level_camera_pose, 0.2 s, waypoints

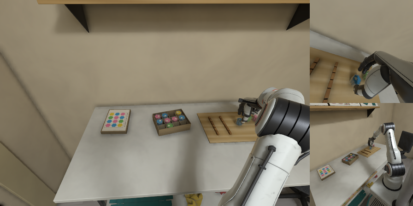R 567 615 667, 2 100 5, 34 -6 94, 53, tips 21 29 177, 34 104 178, 9 104 178, -14 57 94, -30 56 84. Base. Camera 699, 0 60 80, 100 0 0
R642654417502600505534494594053t500500500i500500500m500500500r500500500l500500500 B500500500

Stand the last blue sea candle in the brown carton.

R642657416502600505534494594046t500505500i500496500m500496500r500500499l501499500
